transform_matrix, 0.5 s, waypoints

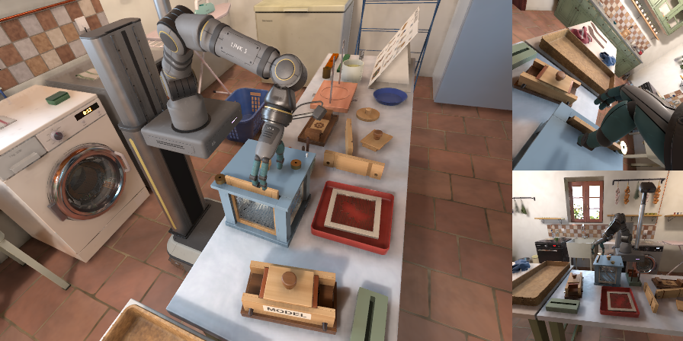R 502 -272 241, 0 0 -100, -21 -98 0, 59, tips 12 4 104, 20 76 105, 5 75 105. Base. Camera 692 -670 659, -37 64 -67, 90 42 -10
matrix: 0.979 -0.205 0.003 0.502 -0.205 -0.979 0.003 -0.272 0.002 -0.003 -1.000 0.241; gripper: 0.059; thumb: 0.012 0.004 0.104; index: 0.020 0.076 0.105; middle: 0.005 0.075 0.105
base: 0.000 0.000 0.000

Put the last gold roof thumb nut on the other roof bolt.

matrix: 0.908 0.419 0.002 0.515 0.419 -0.908 -0.001 -0.191 0.002 0.001 -1.000 0.239; thumb: 0.012 0.003 0.104; index: 0.020 0.075 0.105
